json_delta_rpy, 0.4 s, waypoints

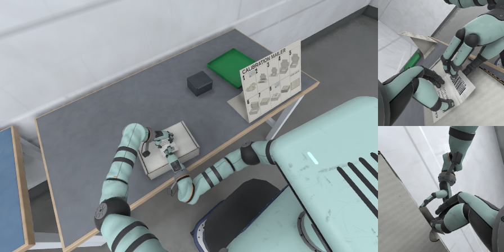R 479 54 102, 78 -32 -54, 57 0 82, 15, tips 14 24 105, 17 51 106, 4 52 106. L 532 46 91, 0 -1 -100, 8 100 -1, 39, tips 13 -13 104, 18 -65 105, 3 -65 105. Base. Camera 136 166 842, 45 -30 -84, -61 -79 -5

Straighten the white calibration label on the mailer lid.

{"right": {"position": {"x": -16.6, "y": 3.3, "z": 2.6}, "rotation": {"roll": 0.1, "pitch": 0.2, "yaw": 0.1}, "grip": 0.15, "thumb": {"thumb_x": -3.0, "thumb_y": 3.0, "thumb_z": -1.0}, "index": {"index_x": 0.0, "index_y": -0.1, "index_z": 0.0}, "middle": {"middle_x": 0.0, "middle_y": 0.1, "middle_z": 0.0}}, "left": {"position": {"x": -0.8, "y": 0.3, "z": -6.4}, "rotation": {"roll": 0.2, "pitch": 0.1, "yaw": 0.1}, "grip": 0.48, "thumb": {"thumb_x": -1.2, "thumb_y": -2.9, "thumb_z": -0.1}, "index": {"index_x": 0.0, "index_y": -1.7, "index_z": 0.2}, "middle": {"middle_x": -0.8, "middle_y": -3.2, "middle_z": 2.0}}, "base": {"forward": 0.0, "left": -0.2, "turn_left": 0.0}}
